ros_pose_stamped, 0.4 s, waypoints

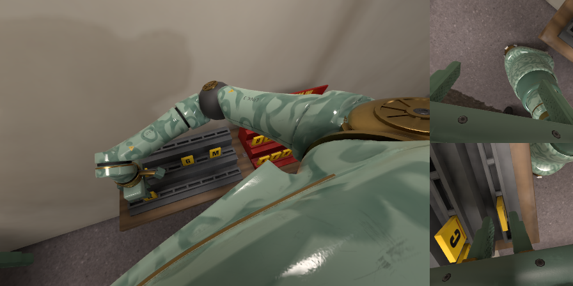R 372 40 913, -1 -1 -100, -94 33 1, 23. L 312 329 1069, 0 0 -100, 0 -100 0, 110. Base. Head -38 56. Camera 92 -43 1462, 44 -34 -83, -61 -79 0
right_pose: {position: {x: 0.3724, y: 0.0404, z: 0.9134}, orientation: {x: 0.578, y: -0.816, z: -0.001, w: 0.006}}
right_gripper: {position: 0.0230}
left_pose: {position: {x: 0.3118, y: 0.3290, z: 1.0694}, orientation: {x: -1.000, y: -0.001, z: -0.002, w: 0.000}}
left_gripper: {position: 0.1100}
base: {forward: 0.0000, left: 0.0000, turn_left: 0.000}
head: {pan: -0.662, tilt: 0.976}

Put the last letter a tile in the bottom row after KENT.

right_pose: {position: {x: 0.3758, y: 0.0475, z: 0.8590}, orientation: {x: 0.578, y: -0.816, z: -0.002, w: 0.000}}
left_pose: {position: {x: 0.3117, y: 0.3285, z: 1.0695}, orientation: {x: -1.000, y: -0.001, z: -0.002, w: 0.000}}
base: {forward: 0.0002, left: -0.0002, turn_left: 0.000}
